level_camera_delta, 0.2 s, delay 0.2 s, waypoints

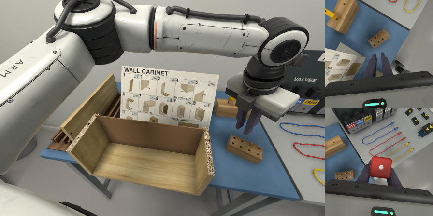R 533 227 165, 38 86 32, 65 0 -76, 42. L 253 312 251, 25 96 8, 48 -5 -88, 16. Base. Camera 503, 0 68 74, 100 0 0

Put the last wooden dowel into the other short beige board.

R500499500500500500490 L589555526510534485500 B500500500
